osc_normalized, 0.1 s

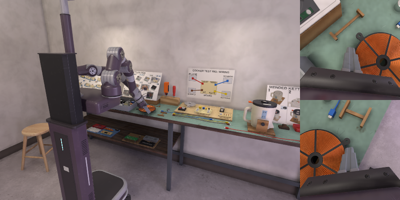R 492 -228 22, 32 -46 -83, -81 -59 2, 0. L 638 -125 29, 37 -43 -82, -79 -62 -4, 0. Base. Camera -791 -884 575, 85 43 -29, 45 -90 -1

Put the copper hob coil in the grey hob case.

[-0.001, -0.003, 0.074, 0.000, 0.000, 0.000, 1.00, 0.000, -0.001, 0.072, 0.000, 0.000, 0.000, 1.00, 0.000, 0.000, 0.000]
